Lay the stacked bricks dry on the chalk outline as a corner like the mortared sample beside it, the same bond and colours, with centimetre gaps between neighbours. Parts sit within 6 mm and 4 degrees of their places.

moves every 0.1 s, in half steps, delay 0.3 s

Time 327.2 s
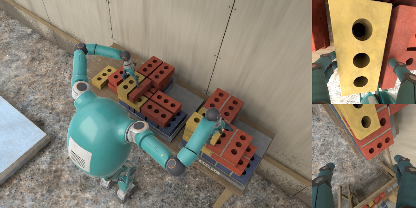C554 R596814423536593504583467545126t500425646i512574647m488574647e532789367 L466868567515598489578482440111t500564645i512437646m488437646e383804579

L489496505m500508501
Li500504501m500504500
Li500501500m500499500
L502500499i500498500m500497500
Li500496499m500496499
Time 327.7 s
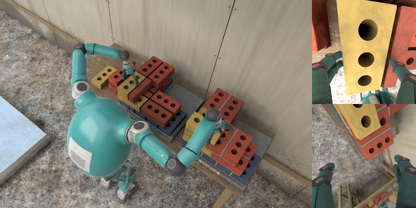C554 R597814422536593504583467545126t500425646i512574647m488574647e532790367 L464868568515598489577481440101t500564645i512447648m488447648e381803578

Li500495499m500494499
Li500494499m500493498
Li500494499m500494499
Li500495499m500496499
L500498500t500501500i500496499m500497500
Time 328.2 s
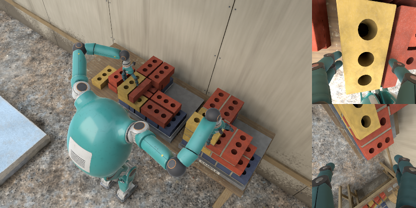C554 R597814422536593504583467545126t500425646i512574647m488574647e532790367 L464868567515598489577481439105t500564645i512443648m488442648e381803578

L500490500t500505500i500493500m500494500
L499480503i500494500
L494472514
L486470530501500502500
L474480554505502506500
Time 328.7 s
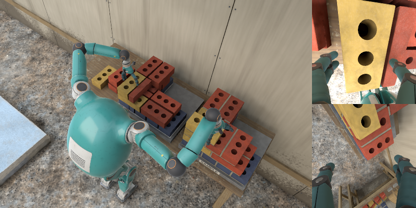C554 R597814422536593504583467545126t500425646i512574647m488574647e532790367 L464866568515598489577481440116t500567645i512434647m488434647e381803578

L465492576509504509500
L460498588511504512500
L458500589512504514500
L457502592513504516500e502494499
L457504592513504516500
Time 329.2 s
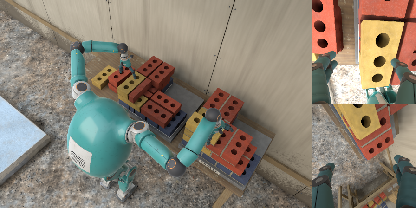C554 R597814422536593504583467545126t500425646i512574647m488574647e532790367 L458861581510599493577487437120t500569645i512432647m488432647e378801577

L458514589511502512500
L458534585509502509500
L466556569507504505500
L475572549
L489578526
